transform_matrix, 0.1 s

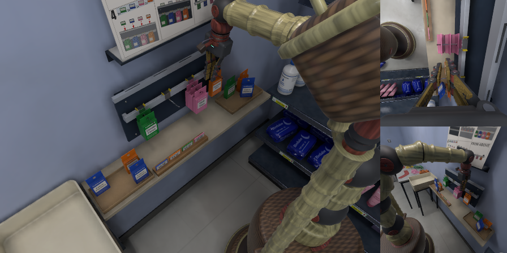R 585 176 293, 11 9 -99, 90 42 13, 11. Base. Camera -162 465 935, 62 -16 -77, -29 -96 -3
matrix: -0.428 0.898 0.106 0.585 0.903 0.420 0.091 0.176 0.037 0.135 -0.990 0.293; gripper: 0.011
base: 0.000 0.000 0.000

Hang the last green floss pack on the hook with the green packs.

matrix: -0.438 0.886 0.154 0.608 0.898 0.421 0.129 0.132 0.050 0.194 -0.980 0.293; gripper: 0.015
